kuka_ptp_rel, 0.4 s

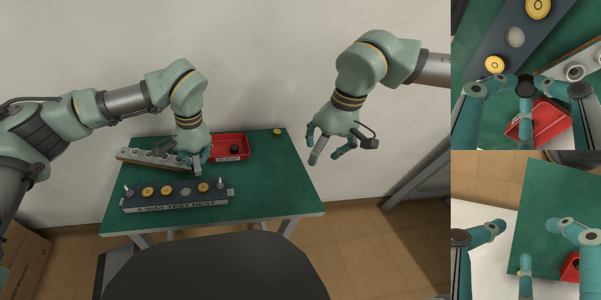R joints 114 60 -107 118 -112 106 132, 419 -307 126, 0 0 -100, 35 94 0, 59, tips 0 -37 147, 33 19 147, -32 18 146. L joints 87 16 -81 100 -134 123 108, 462 19 81, 0 0 -100, 39 92 0, 24, tips 0 20 146, 17 -10 146, -17 -10 146. Torso joints 246. Base. Camera 105 -13 503, 69 -10 -72, -14 -99 0

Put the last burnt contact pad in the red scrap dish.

R: PTP_REL {A1 0.04, A2 -0.01, A3 0.03, A4 0.12, A5 -0.01, A6 0.04, A7 0.12}
L: PTP_REL {A1 1.81, A2 -12.79, A3 -0.97, A4 -27.91, A5 -0.53, A6 -2.31, A7 -1.83}
L: GRIP(8.9)
